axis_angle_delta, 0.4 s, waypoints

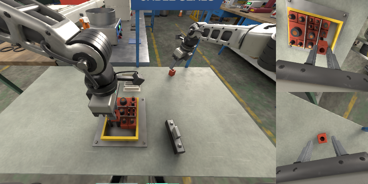R 640 -230 76, 19 14 -97, 58 -81 0, 53. L 284 83 129, 0 0 -100, -100 1 0, 26. Base. Head 0 49. Camera 118 0 420, 66 0 -75, 0 -100 0

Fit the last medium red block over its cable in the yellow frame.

right position: 0.1 0.1 -0.3; rotation: 0.37 -0.44 -0.82 1.0
left position: 0.0 0.0 0.0; gripper: 1.9
base: 0.0 0.0 0.0
